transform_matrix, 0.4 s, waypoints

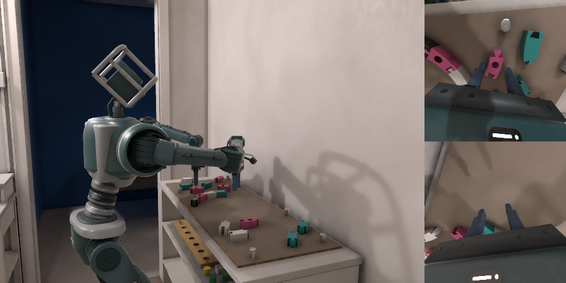R 551 -68 84, 0 1 -100, -78 -63 -1, 44. L 464 155 70, 0 0 -100, 49 87 0, 44. Base. Camera -369 -1279 512, 54 83 -14, 84 -54 0
right matrix: 0.627 -0.779 0.003 0.551 -0.779 -0.627 0.007 -0.068 -0.003 -0.007 -1.000 0.084; gripper: 0.044
left matrix: -0.872 0.490 0.002 0.464 0.490 0.872 0.001 0.155 -0.001 0.002 -1.000 0.070; gripper: 0.044
base: 0.000 0.000 0.000

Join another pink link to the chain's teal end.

right matrix: 0.048 -0.999 0.010 0.558 -0.999 -0.048 0.005 -0.207 -0.004 -0.010 -1.000 0.084
left matrix: -0.872 0.490 0.002 0.464 0.490 0.872 0.001 0.155 -0.002 0.002 -1.000 0.070
